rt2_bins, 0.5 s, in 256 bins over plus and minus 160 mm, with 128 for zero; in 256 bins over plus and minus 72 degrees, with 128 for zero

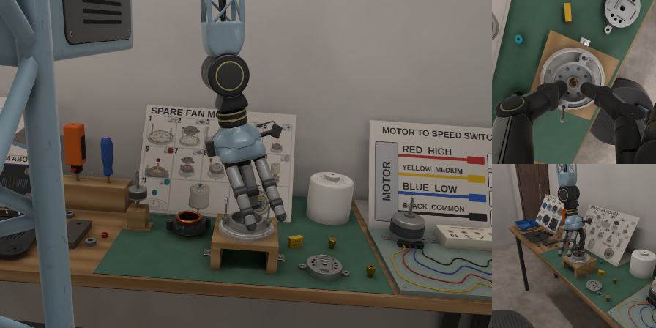R 563 -232 918, 6 -22 -97, -92 -38 3, 17, tips 0 -21 176, 30 123 158, 0 19 178, -30 120 161. Base. Camera -286 -278 1285, 95 6 -32, 9 -99 6

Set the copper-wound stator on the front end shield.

0 128 128 137 128 128 128 195 128 120 128 128 128 127 128 136 128 128 129 127 128 128 128
